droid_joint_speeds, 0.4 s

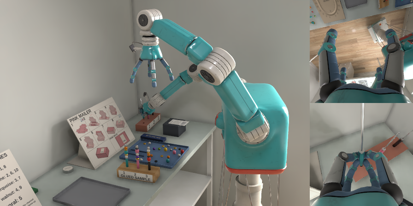R joints 87 69 -122 74 -137 42 64, 616 -614 941, 57 -57 -60, -80 -21 -56, 12, tips 0 -12 122, 13 0 123, 0 13 122, -13 0 122. L joints 150 61 -116 64 -41 115 -46, 401 289 1399, 1 0 -100, 25 -97 1, 126, tips 0 73 123, 73 0 123, 0 -73 123, -73 0 123. Torso joints 462. Base. Camera 203 1512 1713, 15 -94 -31, -99 -14 -4

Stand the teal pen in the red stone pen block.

[-0.06, -0.05, 0.01, -0.10, 0.00, -0.05, 0.01, 1.00, 0.000, 0.000, 0.000, 0.000, 0.000, 0.000, 0.000, 0.000, 0.002, 0.000, 0.000, 0.000, 0.00, 0.00, 0.00, 0.00, 0.00, 0.00, 0.00, 0.00, 0.000, 0.000, 0.000, 0.000, 0.000, 0.000, 0.000, 0.000, 0.000, 0.000, 0.000, 0.000, 0.000, 0.000, 0.000, 0.000]
